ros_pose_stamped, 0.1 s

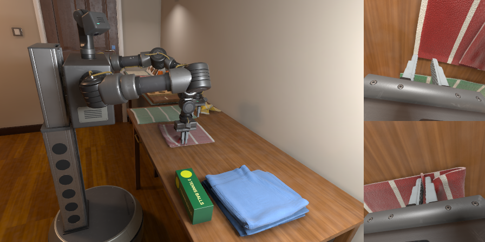R 482 -175 783, 0 0 -100, -100 2 0, 7. L 650 51 826, 0 0 -100, -100 5 0, 30. Base. Camera 64 -1092 1353, 36 84 -41, 93 -37 6
right_pose: {position: {x: 0.4824, y: -0.1749, z: 0.7825}, orientation: {x: 0.698, y: -0.716, z: -0.002, w: 0.001}}
right_gripper: {position: 0.0075}
left_pose: {position: {x: 0.6502, y: 0.0509, z: 0.8264}, orientation: {x: 0.689, y: -0.724, z: 0.001, w: 0.000}}
left_gripper: {position: 0.0301}
base: {forward: 0.0000, left: 0.0000, turn_left: 0.000}

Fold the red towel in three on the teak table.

right_pose: {position: {x: 0.4825, y: -0.1749, z: 0.7824}, orientation: {x: 0.699, y: -0.715, z: -0.001, w: 0.001}}
right_gripper: {position: 0.0025}
left_pose: {position: {x: 0.6502, y: 0.0510, z: 0.8263}, orientation: {x: 0.689, y: -0.724, z: 0.001, w: -0.001}}
base: {forward: -0.0001, left: 0.0000, turn_left: 0.000}
